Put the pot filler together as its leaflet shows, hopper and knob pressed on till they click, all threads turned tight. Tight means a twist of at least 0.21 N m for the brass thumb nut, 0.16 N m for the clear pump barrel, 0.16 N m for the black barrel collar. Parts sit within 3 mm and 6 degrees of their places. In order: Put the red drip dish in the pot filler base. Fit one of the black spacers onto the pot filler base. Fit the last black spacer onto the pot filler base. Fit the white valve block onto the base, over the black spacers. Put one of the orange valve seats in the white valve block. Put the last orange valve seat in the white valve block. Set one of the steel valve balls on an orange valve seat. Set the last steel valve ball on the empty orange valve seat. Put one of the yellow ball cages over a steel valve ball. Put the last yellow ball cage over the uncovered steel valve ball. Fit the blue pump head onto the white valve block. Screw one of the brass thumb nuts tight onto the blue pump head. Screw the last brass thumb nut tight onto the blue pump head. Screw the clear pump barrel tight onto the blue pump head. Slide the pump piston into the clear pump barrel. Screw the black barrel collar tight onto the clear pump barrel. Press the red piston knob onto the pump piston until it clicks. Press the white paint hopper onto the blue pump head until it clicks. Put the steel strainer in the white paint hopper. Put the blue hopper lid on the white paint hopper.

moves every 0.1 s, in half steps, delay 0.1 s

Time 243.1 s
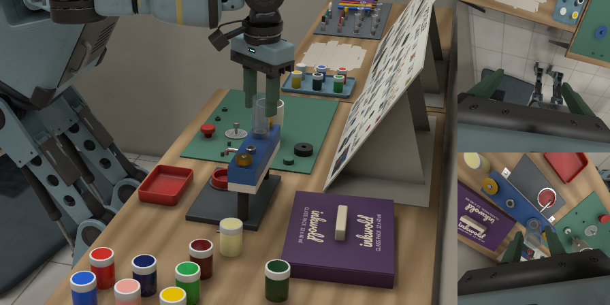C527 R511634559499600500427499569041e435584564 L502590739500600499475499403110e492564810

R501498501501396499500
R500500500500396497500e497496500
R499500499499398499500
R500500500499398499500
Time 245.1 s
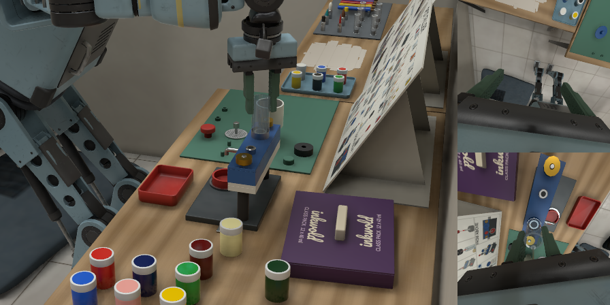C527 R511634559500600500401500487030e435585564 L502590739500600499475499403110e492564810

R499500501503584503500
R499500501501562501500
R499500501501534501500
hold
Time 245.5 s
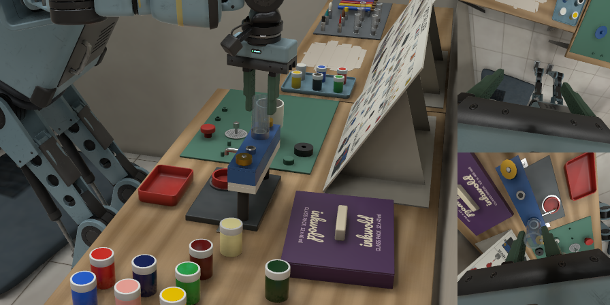C527 R511635559500600500412500547030e435584564 L502590739500600499475499403110e492564810

hold
R499500501501512501500
R499500501501518501500
R499500501503514500500
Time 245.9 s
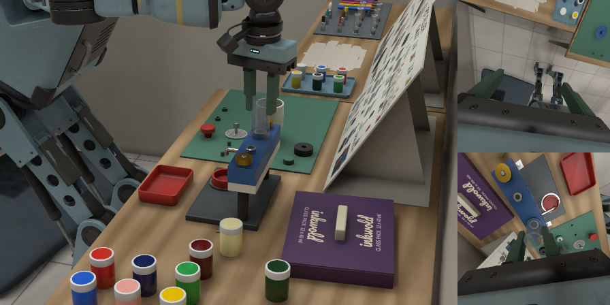C527 R511635559500600500416500554030e435584564 L502590739500600499475499403110e492564810

hold
hold
R499500501501500501511
hold
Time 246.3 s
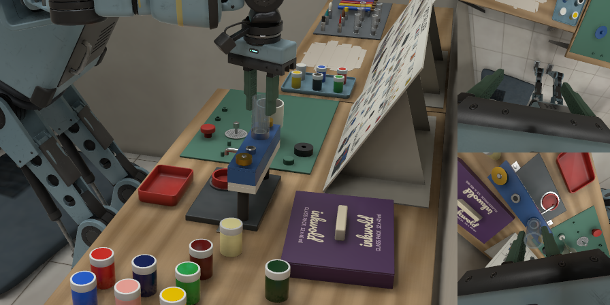C527 R511635559500600500419500558030e435584564 L502590739500600499475499403110e492564810

R500500500503502500500
hold
R501500499
hold
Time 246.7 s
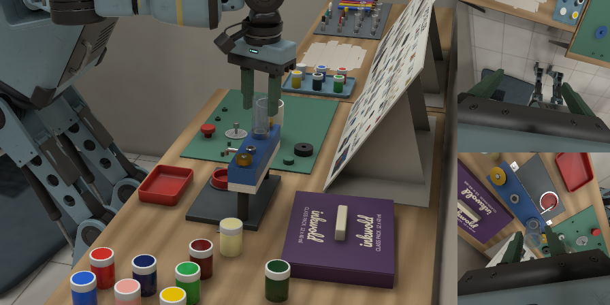C527 R511635559499600501419499559041e435584564 L502590739500600499475499403110e492564810

hold
hold
R500480500
R500460503
R501450510
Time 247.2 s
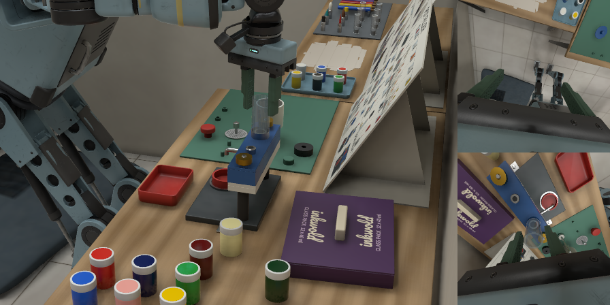C527 R511633559499600501419499559041e435584564 L502590739500600499475499403110e492564810

R500456523
R503470551
R503490579499500501483e507486507
R502508595e507488507
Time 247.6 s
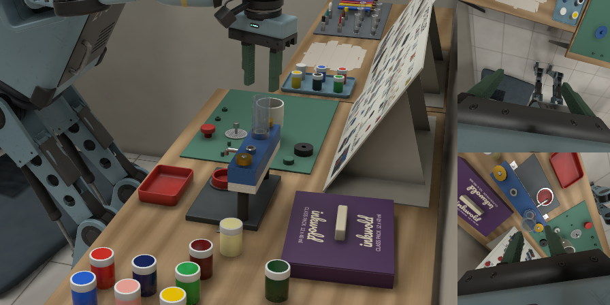C527 R511624565500600501419499559041e436580565 L502590739500600499475499403110e492564810

R500522596
R502536595
R502550586
R502560575
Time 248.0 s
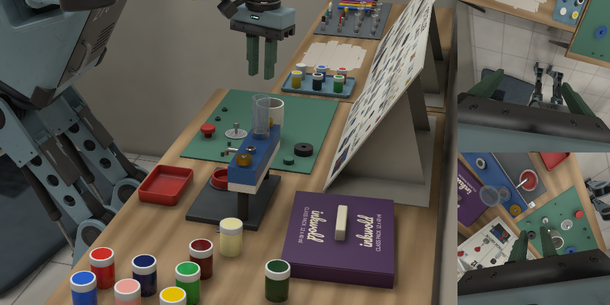C527 R512628585499600499419500559024e438580567 L502590739500600499475499403110e492564810

R502566561
R500558537
R500544517
R500524506
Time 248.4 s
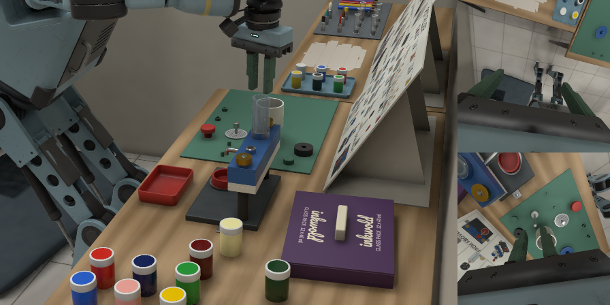C527 R513641598499600499419500559024e443584568 L502590739500600499475499403110e492564810

hold
hold
R499514499
R499528499
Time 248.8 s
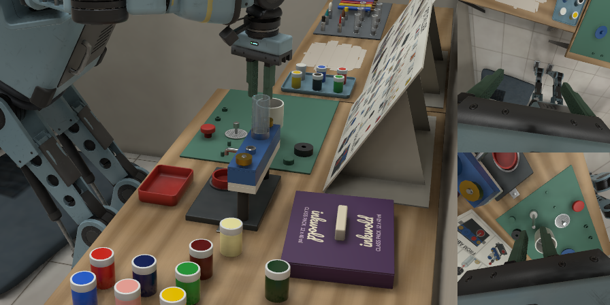C527 R513644599499600500419500559024e443585568 L502590739500600499475499403110e492564810

R500538500
R500540500
R500538500
R500530500
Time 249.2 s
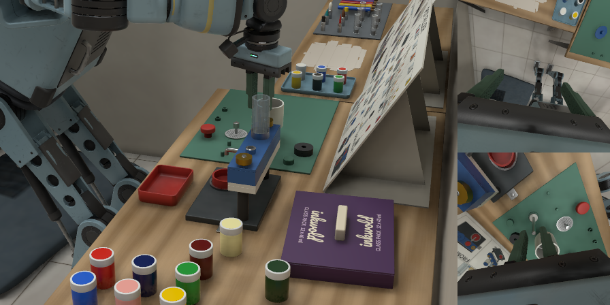C527 R513652598499600500419499559024e443588568 L502590739500600499475499403110e492564810

R500516500
R500506500
hold
hold
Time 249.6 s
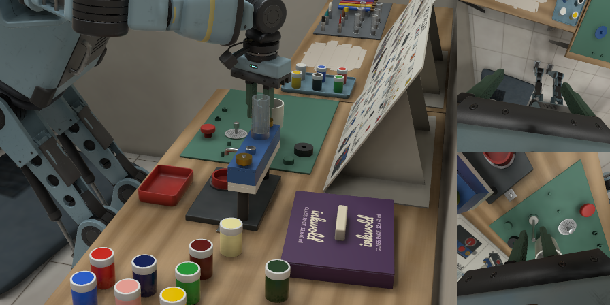C527 R513656598499600499419500559024e444590568 L502590739500600499475499403110e492564810

R500500500500500500476
hold
hold
hold
hold
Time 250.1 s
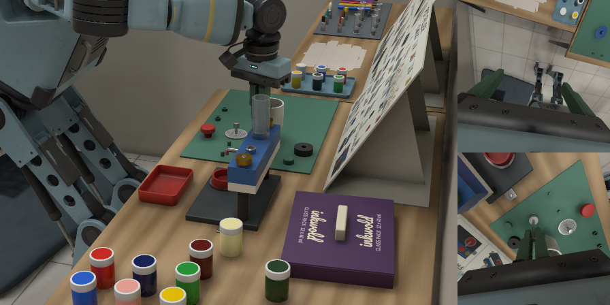C527 R513656598499600499419500559006e444590568 L502590739500600499475499403110e492564810

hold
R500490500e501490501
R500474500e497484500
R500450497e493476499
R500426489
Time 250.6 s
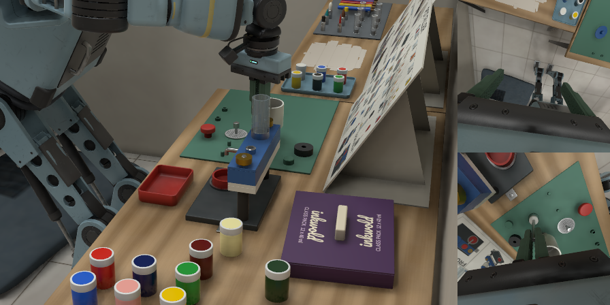C527 R513652598499600500419500559006e443589568 L502590739500600499475499403110e492564810

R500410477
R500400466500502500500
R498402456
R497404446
